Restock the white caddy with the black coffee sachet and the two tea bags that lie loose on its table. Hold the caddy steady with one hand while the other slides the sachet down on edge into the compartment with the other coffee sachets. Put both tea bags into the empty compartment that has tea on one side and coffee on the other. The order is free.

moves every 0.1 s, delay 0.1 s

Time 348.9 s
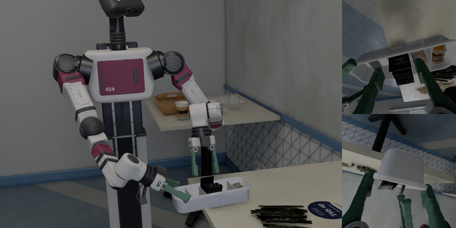C514 R499641549579557522473500596095e421590581 L521631566507594467596502527063e535602636

L500477503
L500485501
L500494500
hold
hold
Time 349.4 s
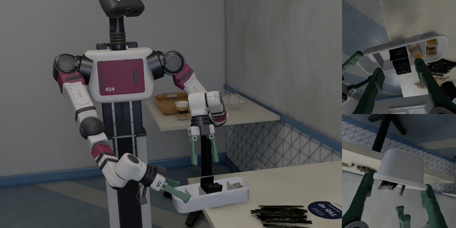C514 R499641549579557522473500596095e421590581 L521622567507594467596502527063e540598633

R500500500500500500510 L503501500502496503537
R498499499 L507503500504491506500
R491499497 L511504499505486509500
R482497495 L514505500506482511500
R474489492 L516506500507480512500
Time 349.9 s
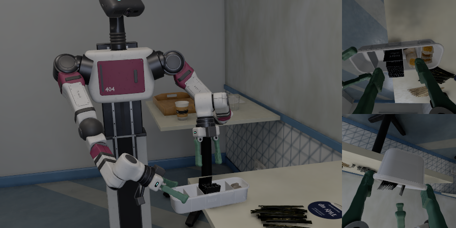C514 R496641548579558522473500596095e420591582 L524624566502596474590510543067e543595632

R468483491 L517506500508478513500
R464482493 L517506500508477514500
R464484494 L517507500508477514500
R467488495 L518506499508477514500
R471491495 L518506499508478513500
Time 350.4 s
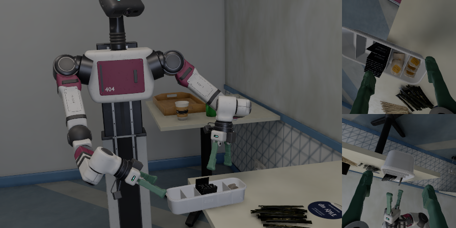C514 R478632544579558522473501596100e408598585 L534627566485598487559520578100e550589631

R477492496 L517506499508478513500
R483495497 L517506499508477513500
R491497499 L517506499508477513500
L517506499507478513500
L517506499507479513500
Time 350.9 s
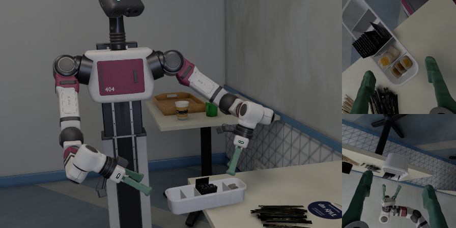C514 R468629543579557522473500596100e400600585 L544631565464593491514515598100e553584629

L516505498507480512500
R500500500 L513504498506482510500
L510503499505485508500
L508503499504489506500
L506502500503492504500
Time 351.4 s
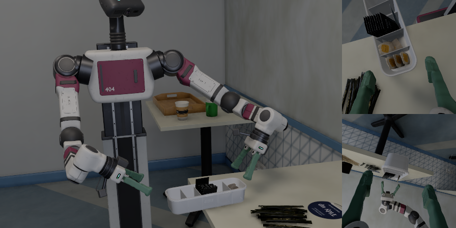C514 R469630543579557522473500596100e400600585 L551633565449585487479502598100e553582625

L503501500501496502500
hold
hold
hold
hold
L492503498
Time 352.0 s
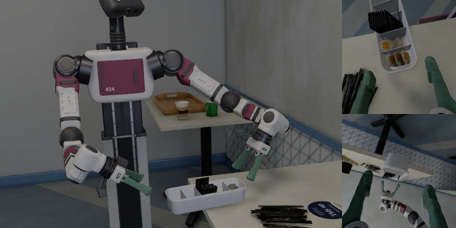C514 R468630543579557522473500596100e400600585 L552633564447584486474500596100e553581624

L485506495
L482507494
L481508494
L483511495
L487514496
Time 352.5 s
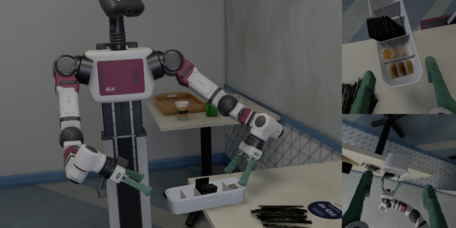C514 R468630543579557522473500596100e400600585 L544637562448584486474500597100e551585624

L492512498
L496510499
L498506500
hold
hold
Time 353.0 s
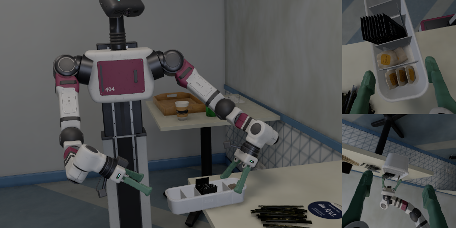C514 R469630543579557522473500596100e400600585 L541642561447584486474500596100e547588623

L500499500500500500487
hold
L500500500
hold
hold
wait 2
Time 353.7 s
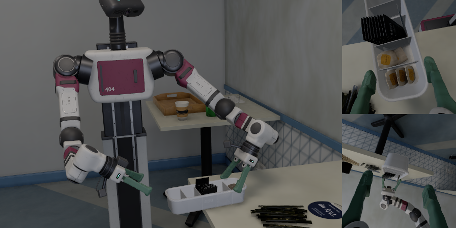C514 R468629543579557522473500596100e400600585 L541642561447584486474500596096e548588623

hold
L501502501
L502502505500498500500
L504502511500496500500
L506502518500494500500
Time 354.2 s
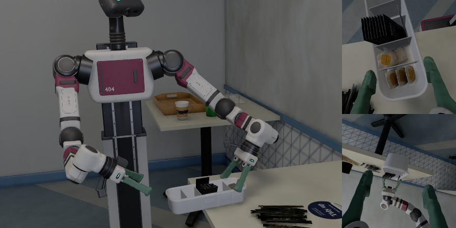C514 R468630543579557522473500596100e400600585 L541642562448584485472500596095e548588624

L508501525500492500500
L510501530500490501500
L511501534500488501500
L512501536500487500500
L513501537500486500500
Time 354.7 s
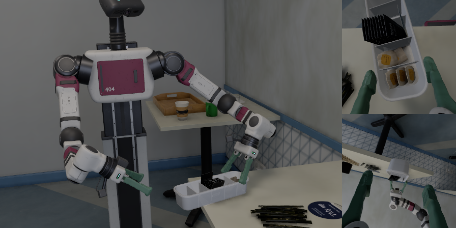C514 R469630543579557522472500596100e400600585 L546642577452584475454500589095e553587643

L514501537500485501500
L515501536500484501500
L516501534500484500490
L517502531500484500500
L517502528500483500500
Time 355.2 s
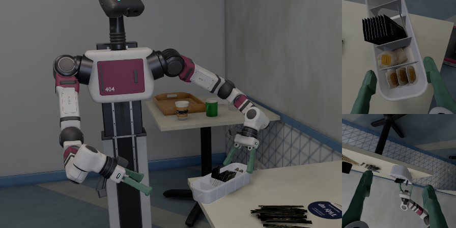C514 R468629543579557522472500596100e400600585 L555641596461584462430500571095e556577668

L518502525501483500500
L518502521501483500500
L519502519501483500500
L519502515500483500500
L520502512500483500500
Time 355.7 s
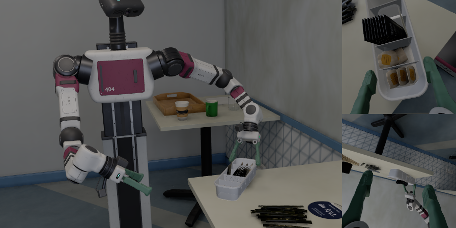C514 R468629543579557522473500596100e400600585 L565641608476584451411500545095e555567680

L521502509500483500500
L522502505500483500500
L522502501500483500500
L523502498500483500500
L523502496500483500500
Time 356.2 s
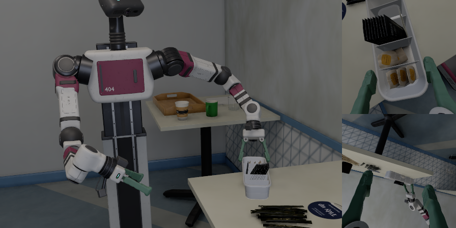C514 R468629543579557522473500596100e400600585 L576641611492584446401500514095e554564684

L523502493500484501500
L521502491500486500500
L519502490500488500500
L516502490500490501500
L514502492500492500500
